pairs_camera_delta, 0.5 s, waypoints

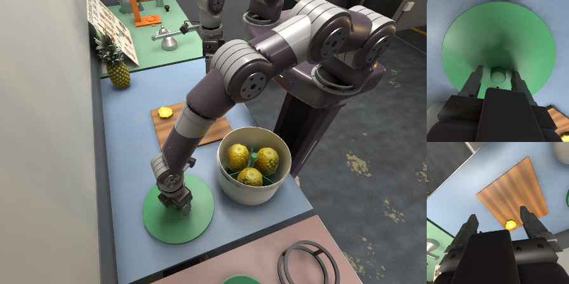R -8 -272 790, 0 60 80, -5 80 -60, 92. L -111 197 689, 0 61 80, -75 -53 40, 62. Base. Camera 1496, 0 -60 -80

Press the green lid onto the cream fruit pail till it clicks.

L: position x=-1 y=+1 z=+0 rotation rx=+0.0 ry=-0.1 rz=+0.1 grip=-40 | base forward=+0 left=+0 turn_left=+0.0
